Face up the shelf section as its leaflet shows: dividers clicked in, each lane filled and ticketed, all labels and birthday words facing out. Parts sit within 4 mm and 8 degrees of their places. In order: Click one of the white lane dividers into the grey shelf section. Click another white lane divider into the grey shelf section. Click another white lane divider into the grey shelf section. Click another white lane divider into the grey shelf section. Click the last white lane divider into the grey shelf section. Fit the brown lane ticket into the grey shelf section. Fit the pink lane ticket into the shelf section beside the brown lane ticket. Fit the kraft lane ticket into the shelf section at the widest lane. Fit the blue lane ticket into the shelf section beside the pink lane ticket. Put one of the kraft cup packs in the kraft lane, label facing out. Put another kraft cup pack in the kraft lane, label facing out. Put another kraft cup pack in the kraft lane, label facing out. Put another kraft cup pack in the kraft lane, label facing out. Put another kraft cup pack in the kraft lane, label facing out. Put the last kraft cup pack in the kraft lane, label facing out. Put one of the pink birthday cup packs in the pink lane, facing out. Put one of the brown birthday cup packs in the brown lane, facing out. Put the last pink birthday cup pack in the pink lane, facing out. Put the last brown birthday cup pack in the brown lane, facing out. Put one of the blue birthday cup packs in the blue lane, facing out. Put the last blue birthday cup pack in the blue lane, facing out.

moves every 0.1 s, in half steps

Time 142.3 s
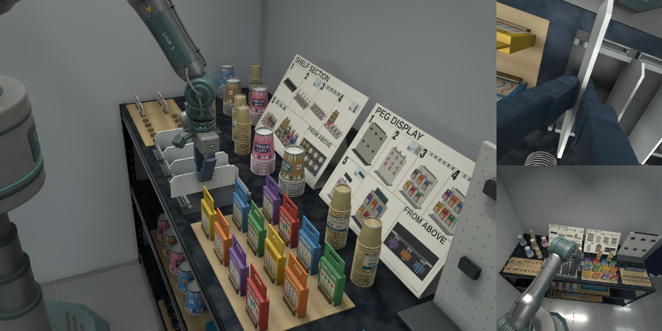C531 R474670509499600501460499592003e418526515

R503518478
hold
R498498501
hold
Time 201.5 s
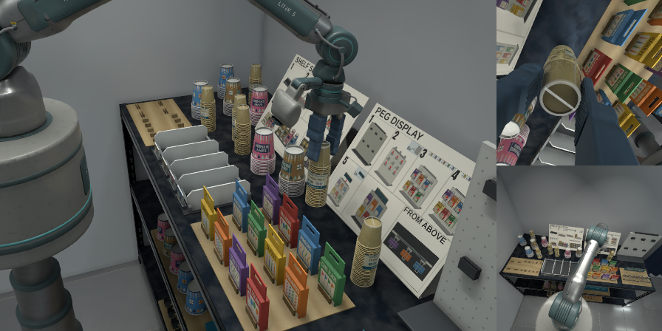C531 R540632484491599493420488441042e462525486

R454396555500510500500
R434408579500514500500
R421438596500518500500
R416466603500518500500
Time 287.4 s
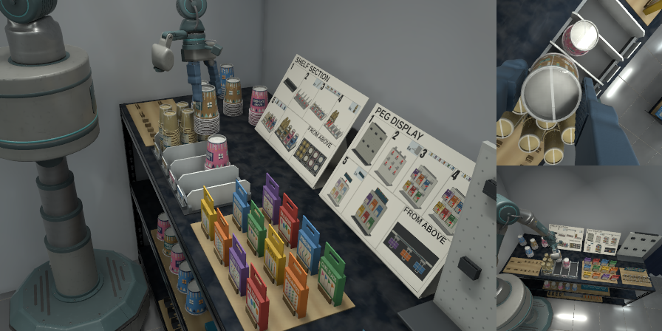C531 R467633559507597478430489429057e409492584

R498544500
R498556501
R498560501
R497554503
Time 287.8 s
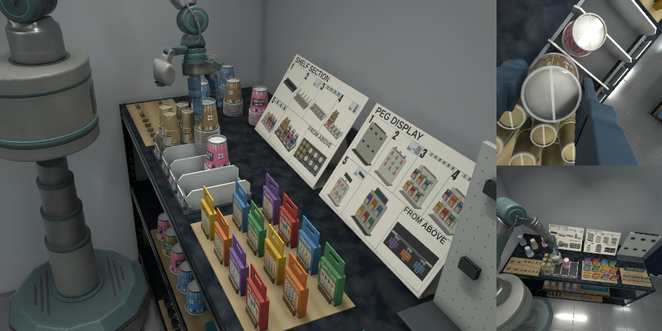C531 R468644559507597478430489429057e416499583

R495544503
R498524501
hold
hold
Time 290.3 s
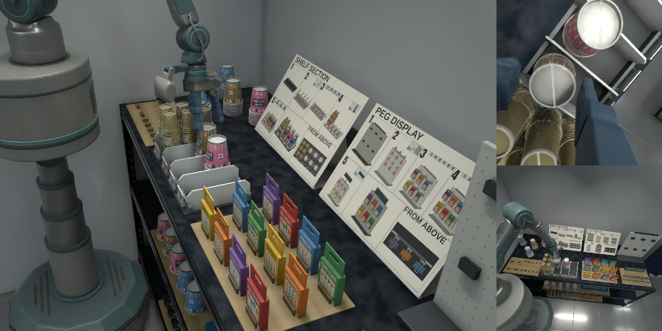C531 R468652559507597477430489430064e422506582

R507430524500502502500
R519454548501506502506
R533478576503510505500
R543492597505512505500
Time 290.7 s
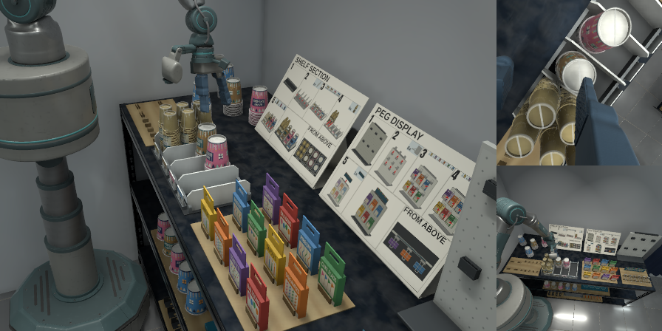C531 R473644570504598478427488433070e418500588

R546498610507512506500
R547498612507512504500
R549498615507512504500
R549498615507512504500
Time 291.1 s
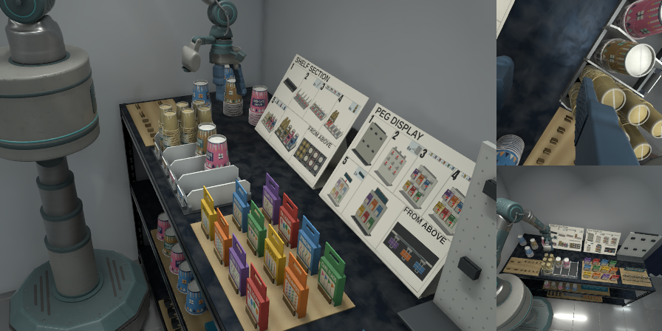C531 R483644593499598482421488439070e423506600

R549498615507512504500
R549500613507512504500
R551498613507512504500
R551498615509514504500
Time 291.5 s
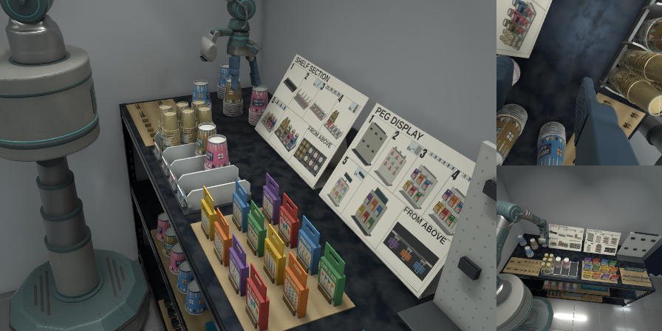C531 R494644616494599487417487446070e428514611

R551498615510514502500
R548506608508512502500
R542520599508510502500
R534532580506508501500
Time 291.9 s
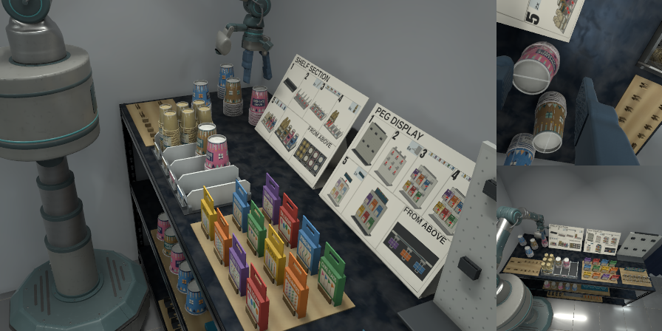C531 R504647638490599492413488452070e433527621

R522534553506506499500
R512524528504504499500
R504508507
hold
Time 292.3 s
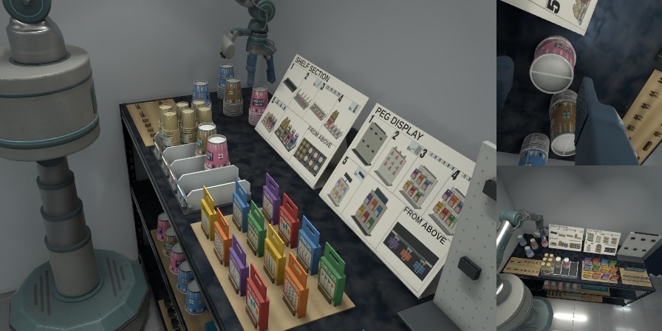C531 R507652643490599494412488454070e435536625

hold
R498498500
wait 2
R499498498
hold
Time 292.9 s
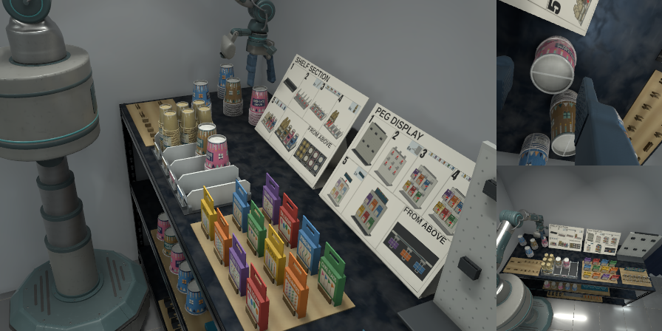C531 R507652643490599495412489454070e435535624

R499498498
R498498500
hold
R498500500
R499506498
R499516498500498500500
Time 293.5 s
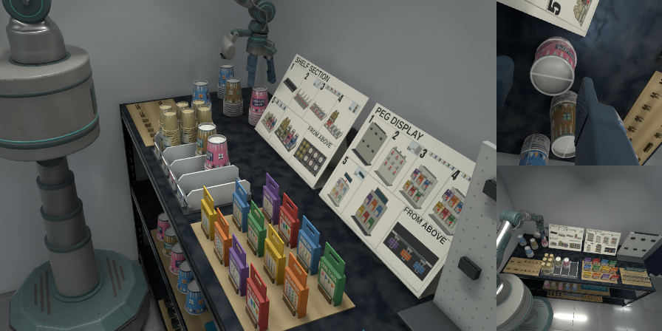C531 R507652643490599495412489454070e436536624

R499532498
R496546499500498500500
R496546499
R498534500
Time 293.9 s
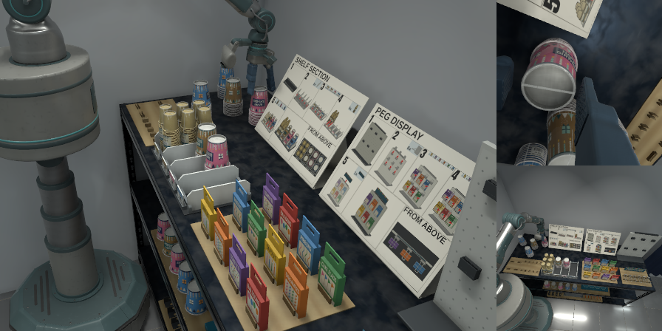C531 R507661643490599494413488453070e438542625

R500518502
R501508502
hold
hold
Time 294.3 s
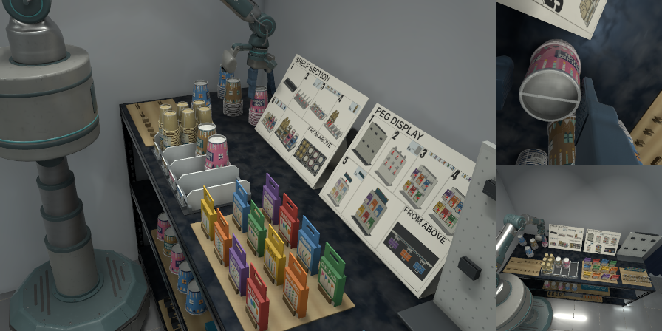C531 R508664643490599494413488453070e438545625

hold
R498496500500500500486
hold
hold
hold
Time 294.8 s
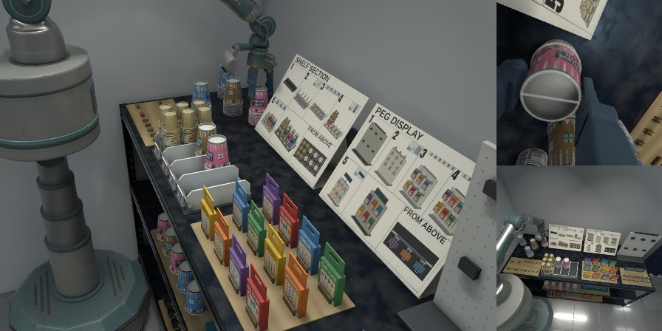C531 R508664643490599494413488453058e438545625

R496492499
R496478499
R498456500
R498434500
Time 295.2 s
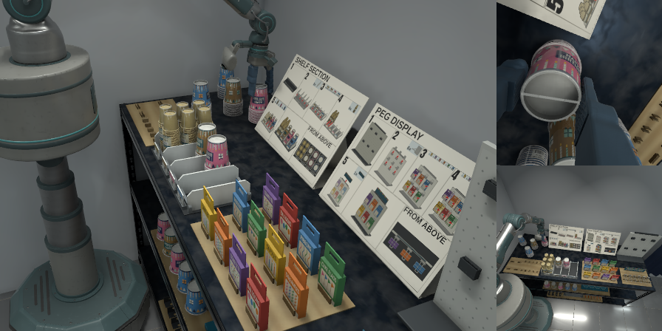C531 R508660643490599494413488453057e438542625

R498428500
R496440499
R496464499
hold
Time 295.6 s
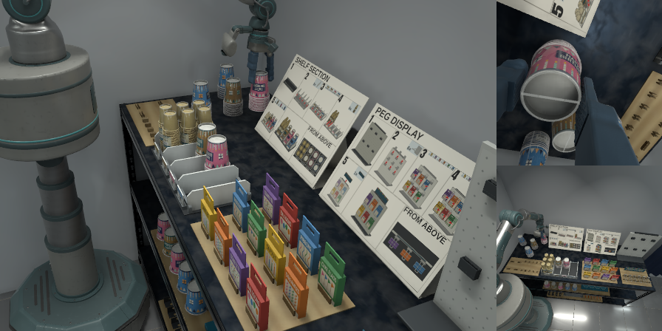C531 R508649643490599495413489453057e435534624

hold
hold
R498480500
R496460499
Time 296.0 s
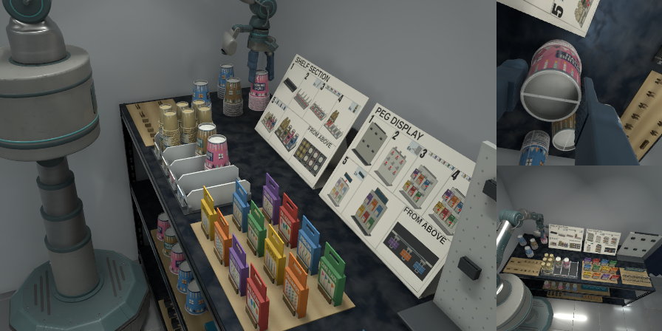C531 R508648643489599494413488453057e435534624

R496428499
R495406495500502500500
R489394479500506500500
R475400457500512500500
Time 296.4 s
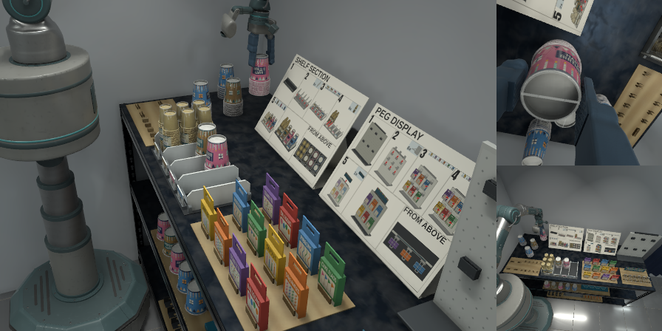C531 R507631642490599495412488454057e431523622

R460424427500520500500
R447452403500528500500
R441478387500532500500
R440490383500532500500
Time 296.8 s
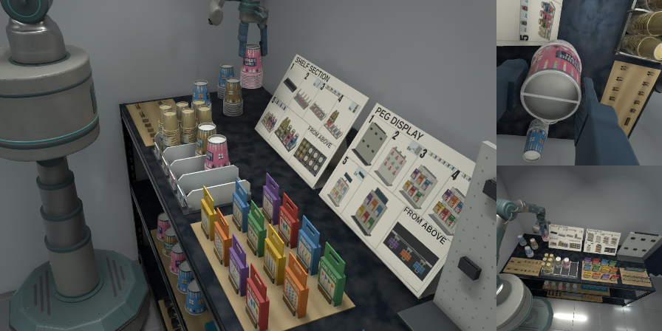C531 R497620624490599497405489471057e423507611

R438496382500532502500
R438498382500534502500
R438498382498534501500
R438498382498534501500
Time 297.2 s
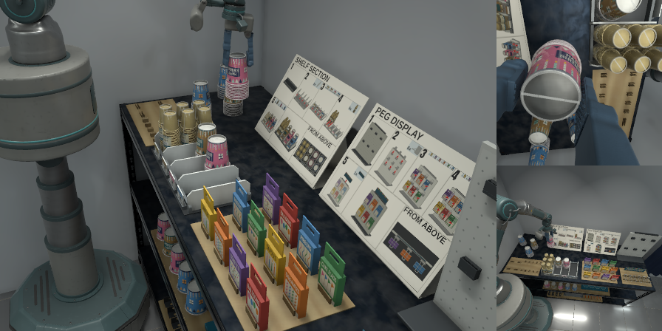C531 R485620599489599500401489494057e416498598

R437496384498532501500
R437496384500532500500
R437496384500534500500
R437498384498534501500
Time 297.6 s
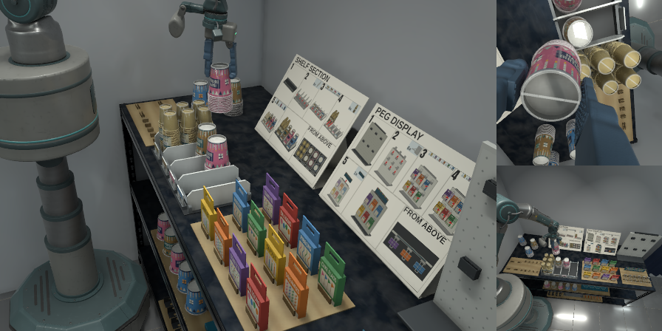C531 R473620575489599503402489517057e409492586

R437498384498534501500
R439498385498532501500
R444504392498530500500
R449516403498528500500
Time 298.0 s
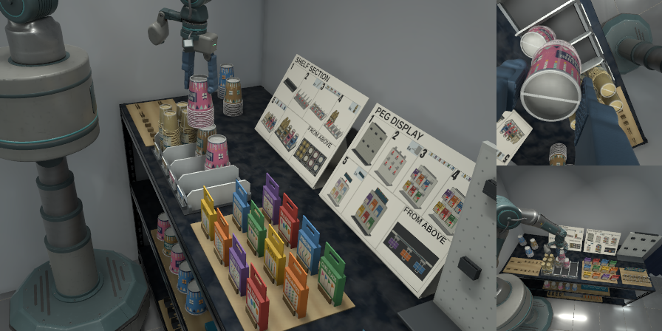C531 R461621552490599505409489540057e403490574

R462540429498520501500
R474568455498512501500
R488588481498506501500
R495590495
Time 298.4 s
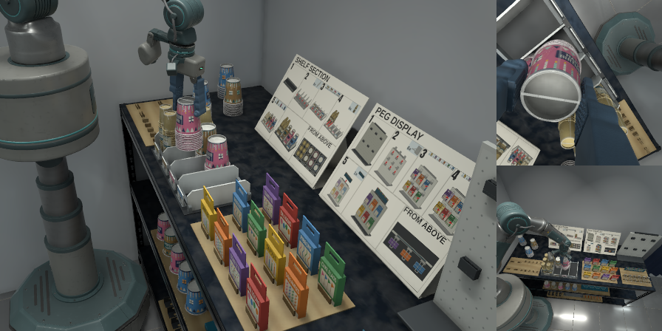C531 R455633541490599506414488549057e407496565

R498568501
R498542501
R496518501
R496504501500500498500
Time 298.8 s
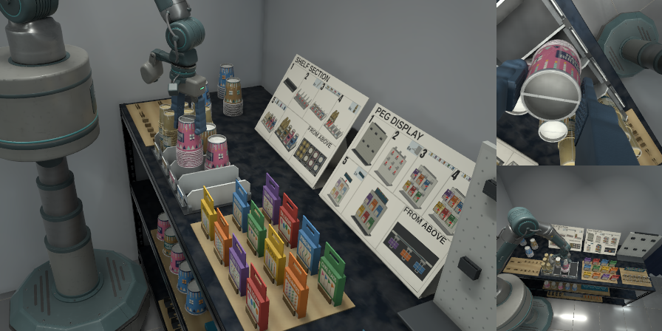C531 R455644541490599505414488550057e412502563

hold
hold
hold
hold
R498506501500498500500
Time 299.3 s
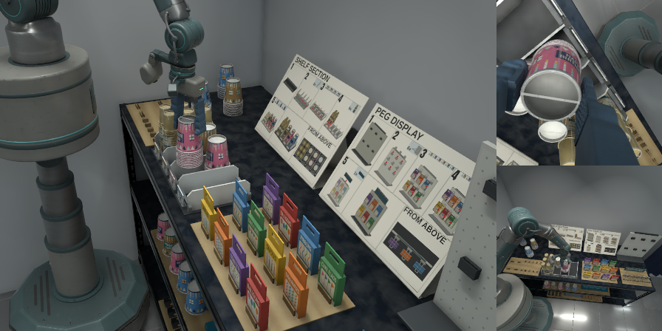C531 R455644541490599505414489550057e412502563

R498516501
R500528502
R500532502
R497522503
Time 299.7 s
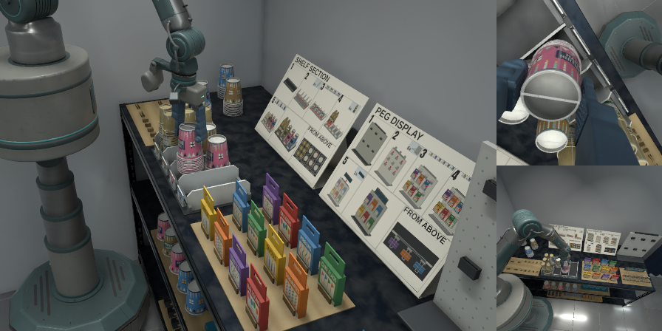C531 R455651541490599506414488549057e415506562

hold
R496496501
hold
hold
hold
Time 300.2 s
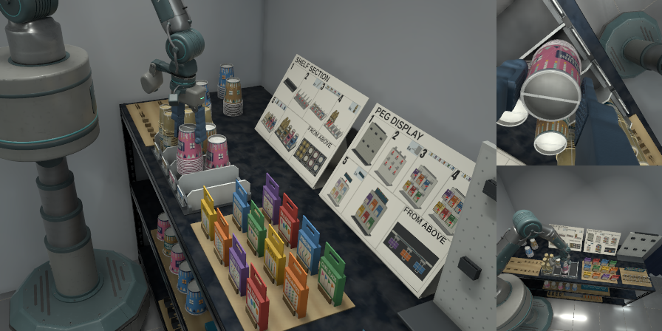C531 R455651541490599505414489549057e416506561

R500514502
R501532502
R501544502
R500540502
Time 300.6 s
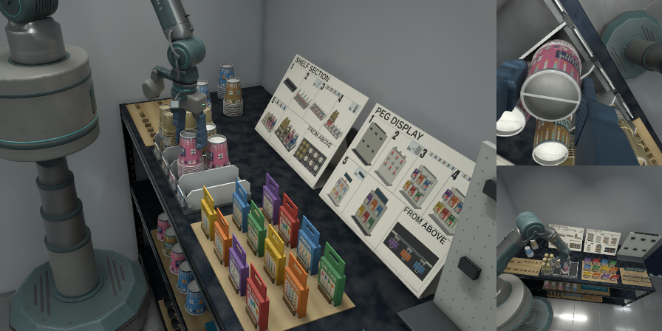C531 R456657541490599506414488549057e419510560

R498532501
R498524501
R498516501
R498510501
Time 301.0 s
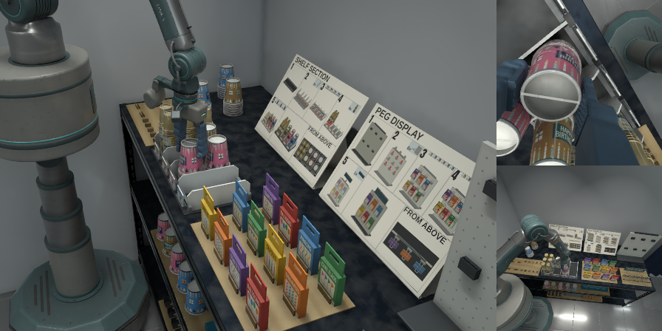C531 R456663541490599505414488549057e421515559

hold
hold
R498500501500500500507
hold
hold
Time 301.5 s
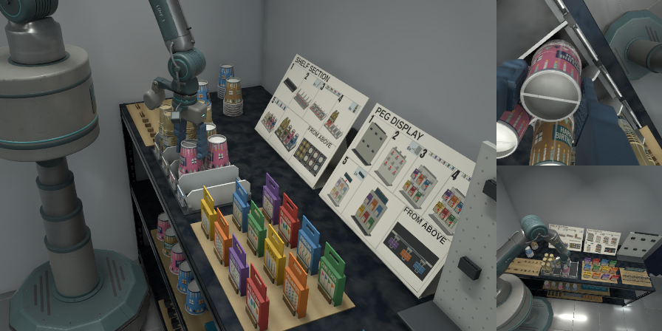C531 R456663541490599505414489549058e422515559

hold
R496496501
R496484501
R496466501
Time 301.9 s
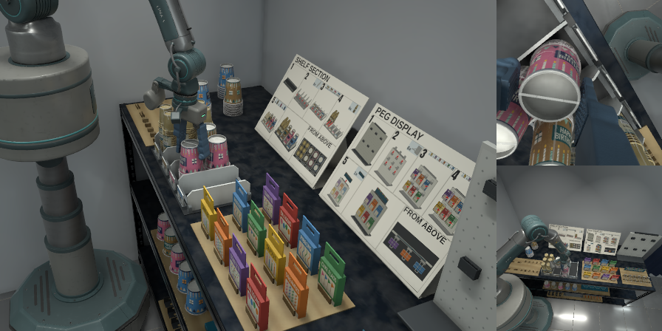C531 R456663541490599505414489549064e421514559

R497438503
R500418510500502500500
R503420530500504500500
R508440553500506500506
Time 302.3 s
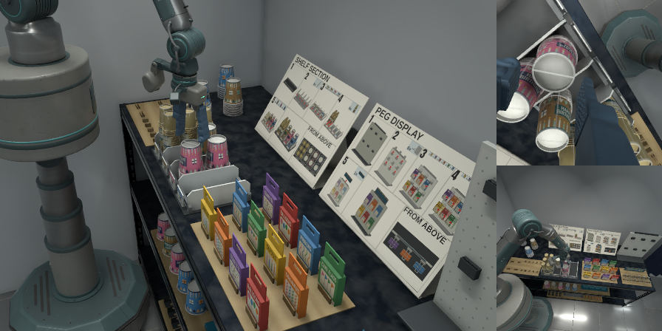C531 R456649544491599505414489550064e415505563

R515468582500508500500
R522486604502510500500
R523496619502512500500
R524498623500514500500
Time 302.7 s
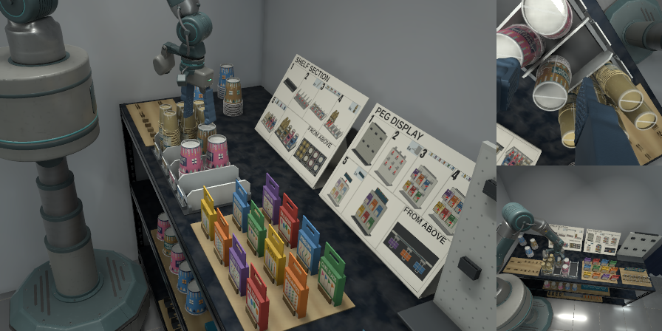C531 R461645563491599506418489556066e416501575

R523498625500514500500
R525498625502514499500
R526496623502514499500
R526498623502514499500
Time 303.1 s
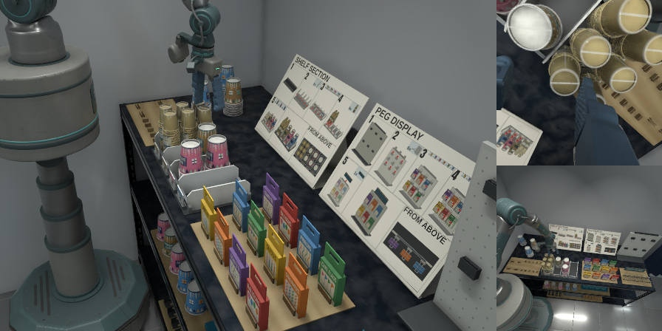C531 R466645588491599506424489564070e419501590

R526498623502512499500
R524498623502512499500
R526498623502514499500
R525498625502514500500
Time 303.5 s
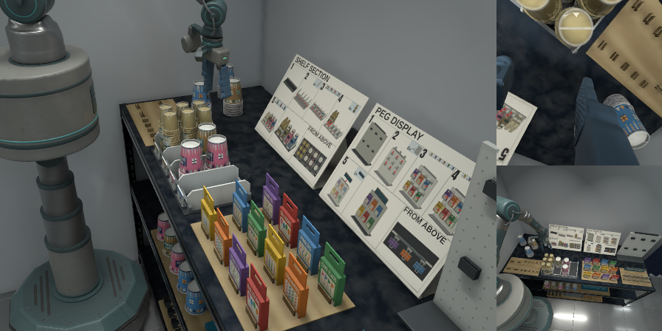C531 R472645613492599507430489571070e421504604

R525498625500514500500
R525498625500514498500
R526498623502514499500
R526498623502512499500
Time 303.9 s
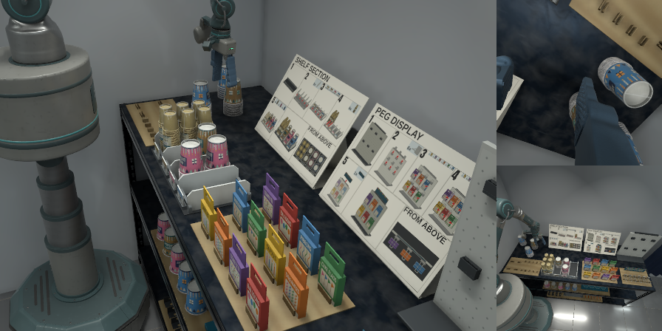C531 R478645639492599508437489577070e422508618

R526498622502512499500
R524500621502512499500
R524512613502512499500
R521524600502512499500
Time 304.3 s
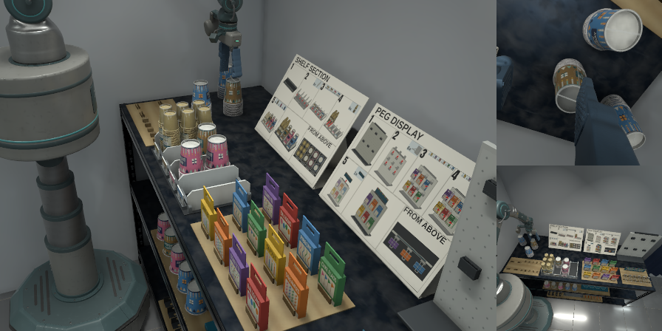C531 R483646663493599508444489582070e423516631

R516532572502508499500
R508528545502504499500
R504516517
R501504504
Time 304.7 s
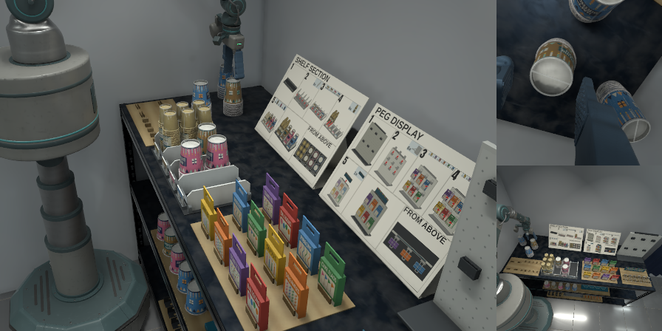C531 R485652674494599509448489584070e425524637

hold
R499498498500502500500
hold
R498498500500500500500
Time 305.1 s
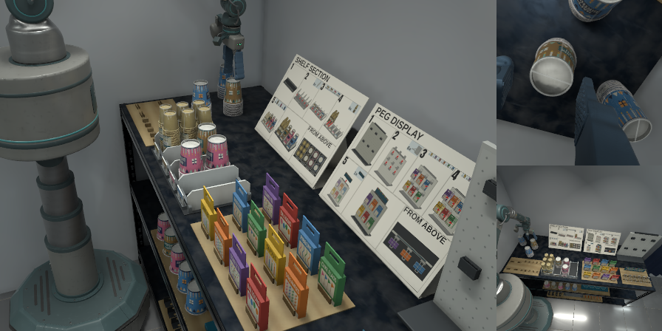C531 R486652674494599509448489585070e425524637

R498498500
R500506498500504498500
R502516499502508499500
R500534498
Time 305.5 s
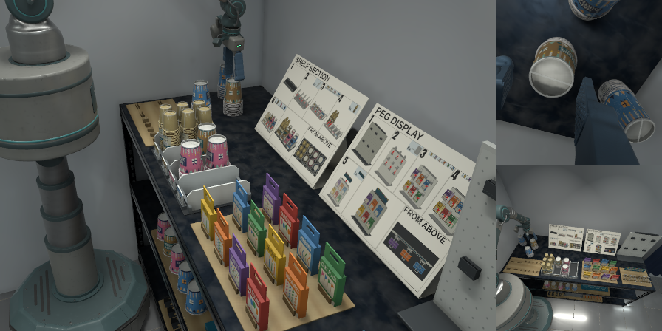C531 R486654674495599510450489586070e425525637

R500546498
R499544498
R499532498
R499518496
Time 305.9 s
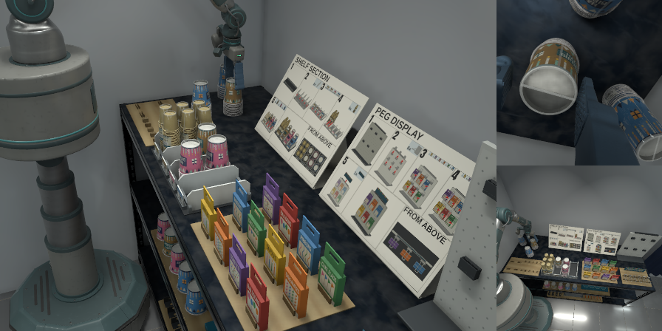C531 R486662674494599510451488586070e428531638

R501508494
hold
R499498498
R496498499500500500486
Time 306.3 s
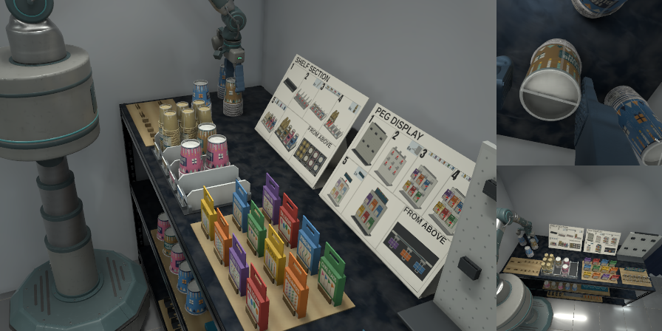C531 R487664674495599510451488586070e428532638

hold
hold
hold
R499496498500500500497
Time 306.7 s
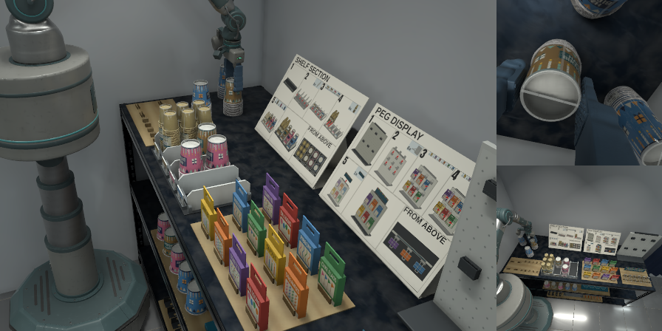C531 R486664674495599510451488586057e428532638

R499484498
R500468498
R498444500
R498428500
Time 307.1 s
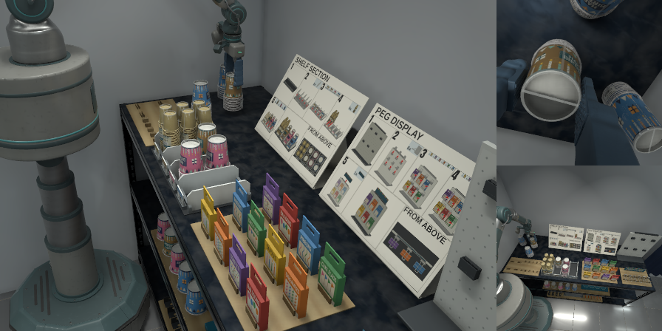C531 R487656674495599510451488586057e427528637

R498432500
R499452498
R499476498
hold
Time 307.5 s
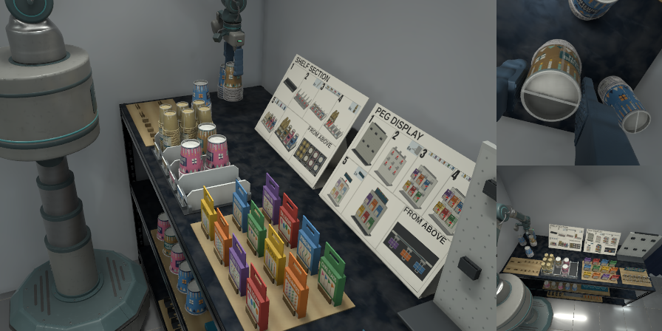C531 R487648674494599510451488586057e424522636

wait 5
R499496498
hold
hold
R494480484500498500500
R486460466500494500500
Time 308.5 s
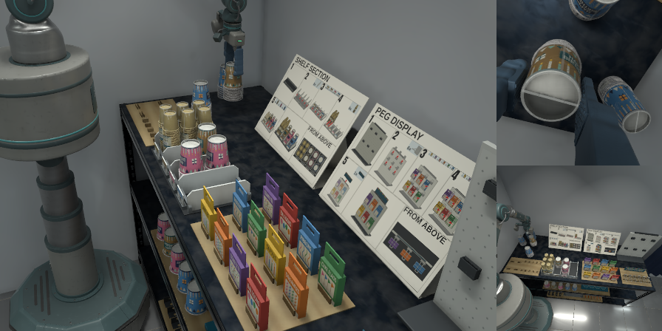C531 R486648673494599510451488586057e424521635

R477430435500490500500
R466408410500486500500
R461392388500482500500
R456392376498480500500
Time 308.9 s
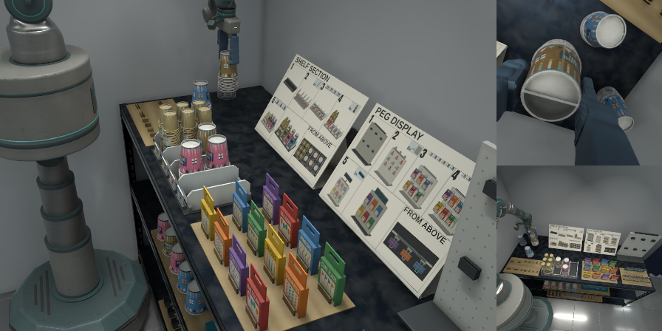C531 R481631657494599510443488581057e416504624

R455410372498478501500
R454434374497478503500
R454464374497480503500
R454486374498480501500
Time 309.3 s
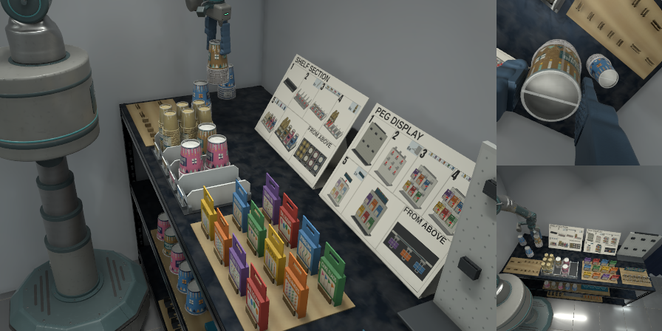C531 R472617631493599509431489572057e405490610

R452496373500478502500
R452498373498478501500
R454498374498480501500
R454498374498480501500
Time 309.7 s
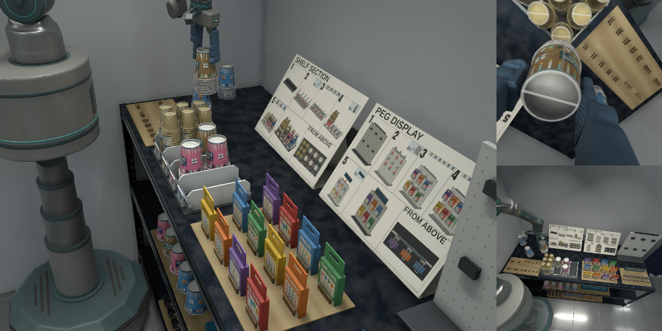C531 R463617606492599508422489561057e400485598

R454498374498478501500
R454498374498478501500
R454498376498478501500
R453500378498480501500
